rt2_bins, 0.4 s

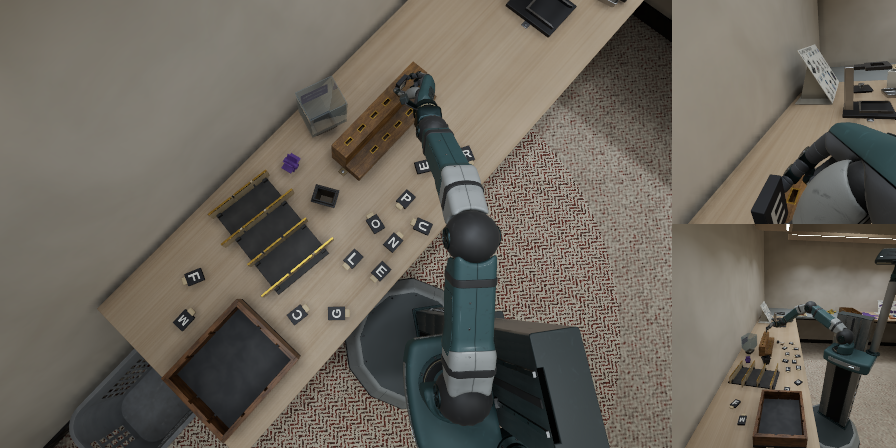R 11 -806 186, 46 -59 -66, -77 -64 4, 22, tips 15 21 124, 15 71 125, 6 45 63. Base. Camera 290 -230 1221, -3 -19 -98, -99 14 0

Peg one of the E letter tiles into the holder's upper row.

0 121 112 115 130 126 123 237 127 125 129 127 131 129 128 128 128 128 128 128
